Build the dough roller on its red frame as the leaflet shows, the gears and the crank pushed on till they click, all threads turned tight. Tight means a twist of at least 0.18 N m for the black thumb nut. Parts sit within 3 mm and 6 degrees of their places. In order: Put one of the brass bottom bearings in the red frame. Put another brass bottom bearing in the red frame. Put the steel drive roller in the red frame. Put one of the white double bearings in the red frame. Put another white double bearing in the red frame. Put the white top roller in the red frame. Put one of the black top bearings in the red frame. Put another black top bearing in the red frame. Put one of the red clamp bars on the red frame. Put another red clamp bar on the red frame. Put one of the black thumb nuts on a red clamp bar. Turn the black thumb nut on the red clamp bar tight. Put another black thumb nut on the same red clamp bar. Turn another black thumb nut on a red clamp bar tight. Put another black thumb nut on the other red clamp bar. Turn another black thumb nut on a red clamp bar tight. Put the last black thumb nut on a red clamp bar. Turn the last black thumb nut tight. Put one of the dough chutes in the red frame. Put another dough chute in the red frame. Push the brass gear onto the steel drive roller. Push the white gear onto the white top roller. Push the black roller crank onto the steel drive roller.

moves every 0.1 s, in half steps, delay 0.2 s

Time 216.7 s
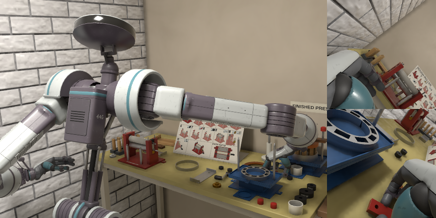C512 R626667615495600501407495535007t524537633i527575635m509554581e597571526 L365645633600505495495504400060t521482653i530402655m506402654e328607506

R500484500
R500462500m500502498
R500424500
R497394501500502500500
R491380504500504500500e499456464
R481382505500506500500e499458467
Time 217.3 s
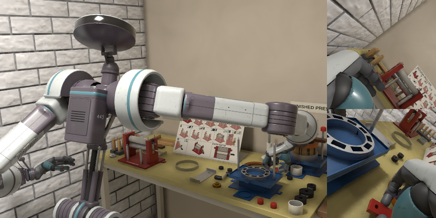C512 R626655616496600502407495536008t524537633i526575635m509556578e597566521 L366645633600505495495504400060t521482653i530402655m506402655e328607506

R460392515500506500500e498466468
R438406525499506502500e496474472
R416428530499506502500e496482476
R402442536501506503500e495486478
R394460538501508503500e499490490
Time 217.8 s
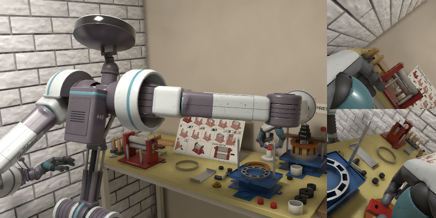C512 R615626619496600501409496541008t524537633i526575635m509556578e596557513 L365645632600505495495504400060t521482653i530402655m506402654e328607506

R390472540501508503500
R388480541502508501500
R387486543502508501500
R385492542501508503500
R385498542501508503500e505502526
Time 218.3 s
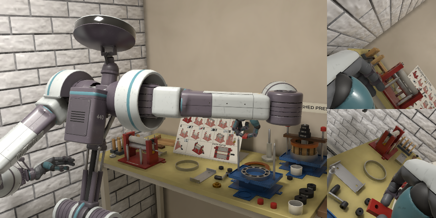C512 R586617630497600501412497547008t524537633i526575635m509556578e596556511 L366645633600505495495504400060t521482653i530402655m506402654e328607506

R385500544502508501500e506498528
R385500544503508502500
R385502542502508504500
R385502542501508503500
R384502543502508501500e507506561
